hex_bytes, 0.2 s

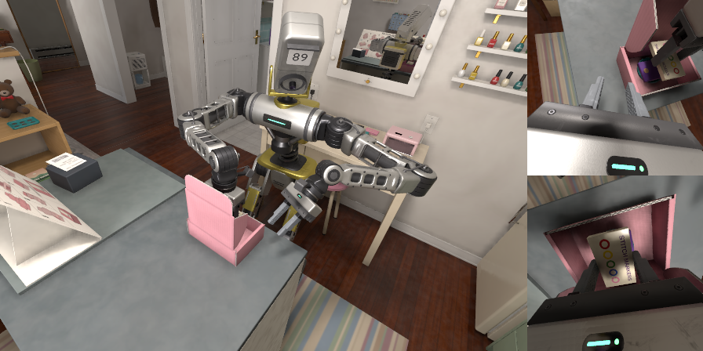R -73 582 559, 0 100 0, 81 0 -59, 59. L 80 553 507, -63 69 -36, -49 0 87, 40. Base. Camera 670, 4 60 80, 100 -7 0

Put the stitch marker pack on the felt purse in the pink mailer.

8038038C18028027E47C5800800800800800800A36800800800
